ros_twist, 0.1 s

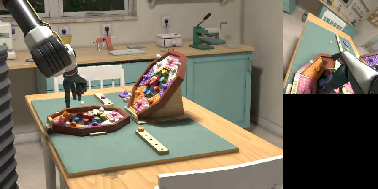R 270 -328 877, 0 0 -100, 100 -6 0, 96, tips 15 -12 123, 24 106 124, 6 106 125, -10 40 66, -22 39 59. Base. Camera -1474 -806 1331, 97 11 -24, 11 -99 -2

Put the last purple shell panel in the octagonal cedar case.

twist: {linear: {x: 0.000, y: 0.003, z: 0.001}, angular: {x: 0.00, y: 0.00, z: 0.00}}
gripper: {position: 0.096}
thumb: {thumb_x: 0.000, thumb_y: 0.000, thumb_z: 0.000}
index: {index_x: 0.000, index_y: 0.000, index_z: 0.000}
middle: {middle_x: 0.000, middle_y: 0.000, middle_z: 0.000}
ring: {ring_x: 0.000, ring_y: 0.000, ring_z: 0.000}
little: {little_x: 0.000, little_y: 0.000, little_z: 0.000}
cmd_vel: {linear: {x: 0.233, y: 0.110}, angular: {z: 0.11}}
